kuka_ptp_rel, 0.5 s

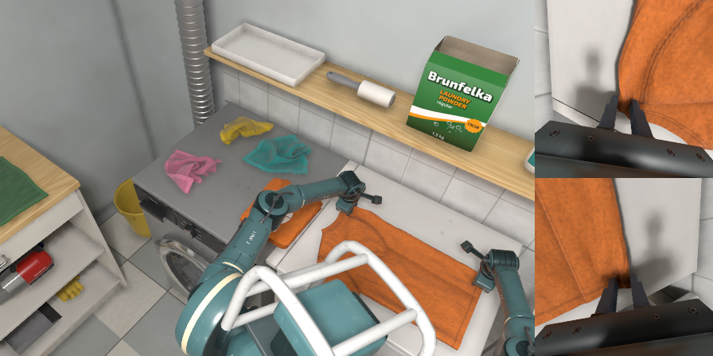R joints 81 19 -101 41 -95 55 -64, 700 -226 881, 37 0 -93, 93 0 37, 22. L joints 82 18 -104 41 -92 53 -63, 700 213 880, 38 -1 -93, -93 0 -38, 22. Torso joints 426. Base. Camera -173 -65 1998, 54 39 -75, 60 -80 1

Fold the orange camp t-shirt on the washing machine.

R: PTP_REL {A1 2.86, A2 2.05, A3 0.03, A4 4.28, A5 -0.25, A6 2.48, A7 1.85}
R: GRIP(34.4)
L: PTP_REL {A1 2.80, A2 1.99, A3 -0.02, A4 4.12, A5 -0.29, A6 2.21, A7 1.80}
L: GRIP(35.7)
